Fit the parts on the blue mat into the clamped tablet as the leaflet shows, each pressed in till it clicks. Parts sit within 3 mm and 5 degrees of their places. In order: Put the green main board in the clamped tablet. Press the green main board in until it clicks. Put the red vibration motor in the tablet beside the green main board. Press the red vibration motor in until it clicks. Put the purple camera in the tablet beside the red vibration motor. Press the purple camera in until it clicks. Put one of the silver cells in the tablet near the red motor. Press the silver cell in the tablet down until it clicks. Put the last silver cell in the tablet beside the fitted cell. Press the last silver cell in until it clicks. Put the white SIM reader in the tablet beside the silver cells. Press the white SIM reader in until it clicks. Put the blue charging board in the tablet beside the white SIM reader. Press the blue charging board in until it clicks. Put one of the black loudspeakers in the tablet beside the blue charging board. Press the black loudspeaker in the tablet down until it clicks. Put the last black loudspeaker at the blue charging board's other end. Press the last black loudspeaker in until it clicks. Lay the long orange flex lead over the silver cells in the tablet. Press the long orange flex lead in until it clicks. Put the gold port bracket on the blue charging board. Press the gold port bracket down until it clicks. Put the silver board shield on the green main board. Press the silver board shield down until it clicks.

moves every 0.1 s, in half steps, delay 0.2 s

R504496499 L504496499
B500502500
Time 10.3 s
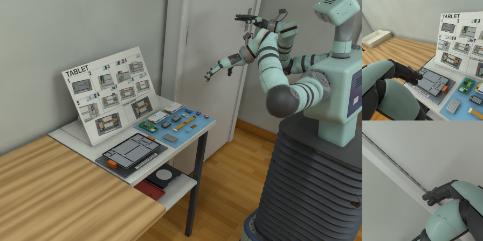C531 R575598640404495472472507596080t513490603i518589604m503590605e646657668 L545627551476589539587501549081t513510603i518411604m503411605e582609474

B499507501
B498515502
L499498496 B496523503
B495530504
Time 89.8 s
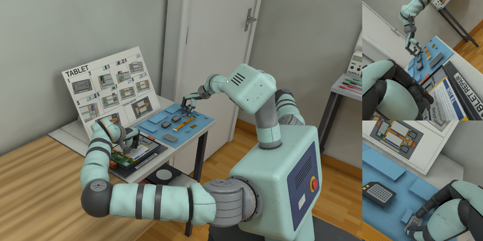C531 R524700605481595474419500559007t513524605i513553606m505536562e623663586 L475690518517595528452532419000t518463567i514460605m505463562e464657416

hold
Rm500500497
Rm500500497
hold
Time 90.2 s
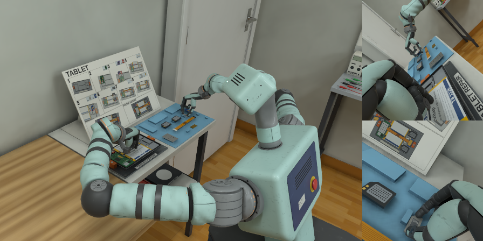C531 R524700605481595474419500559007t513524605i514553606m506536560e623663586 L475690518517595528452532419000t518463567i514460605m505463562e464657416

hold
R501486496m500500497 L477490480
R500472494 L455482462
R488462479t500507498i500494498 L444478452
R477462461t500505499i500496499m500501500 L442478452
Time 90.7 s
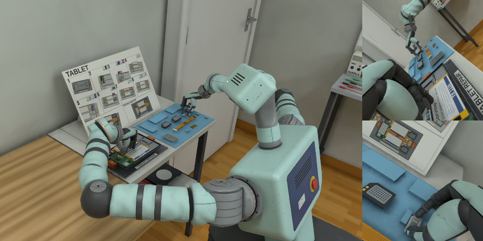C531 R524698605482595473419501559007t513525605i514553606m506536556e623662586 L471689516517595528452532419000t518463567i514460605m505463562e464657415

R466470443 L452480461
R456476427m500500502 L465486472
R449480418 L482492484
R444484413t500506499i500494499 L496494492
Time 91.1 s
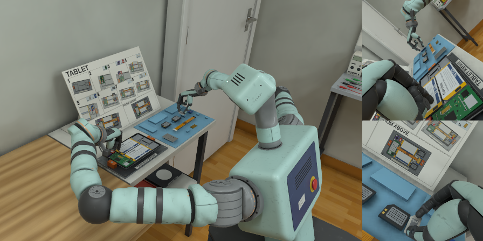C531 R517692595482595474419500559008t513525605i513554606m506537555e620661586 L460685507517595528452532419000t518463567i514460605m505463562e464655409

R444488408t500507498i500493498
R444490408m500501499
R444492408t501508498i501492497
R445496411t501509497i502491497m500500498e415522483
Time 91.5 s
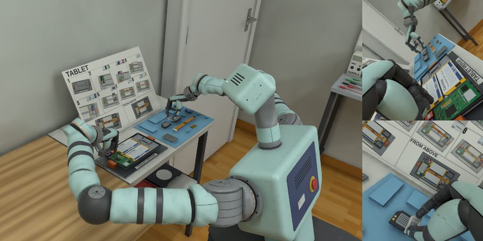C531 R505689576482595474419500559007t513525605i513554606m506537556e607663587 L459684505517595528452532419000t518463567i514460605m505463562e465655408

R445498411m500500498
R448500414
R453504419m500501498
R458504430
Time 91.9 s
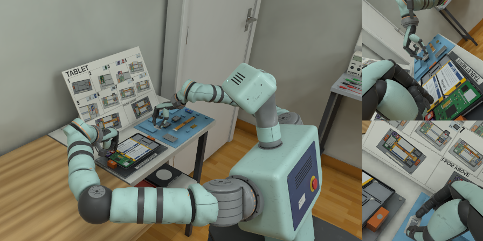C531 R491689554482595474419501559008t513525604i514554605m506537554e584666582 L459684505517595528452532419000t518463567i514460605m505463562e465654408

R466506443
R474508456
R483510469t501508498i501492498
R490510480t501506499i500495499m500499501
